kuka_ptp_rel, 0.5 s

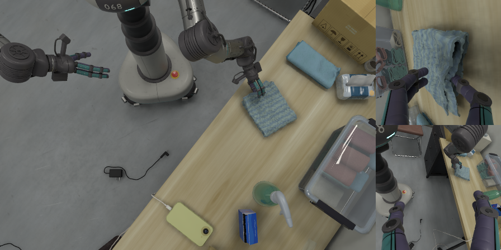R joints 144 40 45 105 -5 -58 -22, 294 -60 1085, -15 73 -66, 72 54 43, 83, tips 0 -50 96, 8 49 97, -8 49 97. L joints 91 0 -39 108 -9 64 49, 343 393 789, 72 32 -62, -56 -25 -79, 30, tips 0 23 97, 8 -18 97, -8 -18 97. Torso joints 299. Camera 578 147 1755, -16 0 -99, 12 99 -2

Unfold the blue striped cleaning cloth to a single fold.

L: PTP_REL {A1 -0.52, A2 3.84, A3 -1.53, A4 -4.71, A5 -3.52, A6 -1.36, A7 1.60}
L: GRIP(25.4)
L: SET_thumb({thumb_x 0.0, thumb_y -1.2, thumb_z -0.5})
